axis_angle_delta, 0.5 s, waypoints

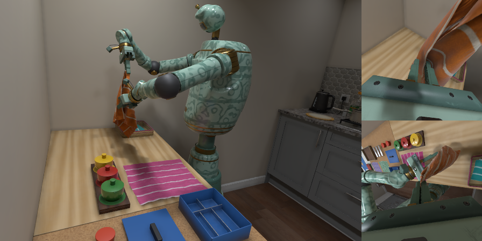R 473 -31 431, -18 48 -86, 34 -79 -51, 2. L 499 3 250, 56 -61 -57, -73 -68 1, 16. Base. Camera 352 1169 537, -15 -95 -28, -99 13 10

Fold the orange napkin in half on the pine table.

right position: 0.0 0.0 0.0; rotation: 0.41 -0.33 0.85 0.1; gripper: 0.0
left position: 0.0 0.0 -1.3; rotation: -0.72 -0.66 -0.22 0.1
base: 0.0 0.0 0.0
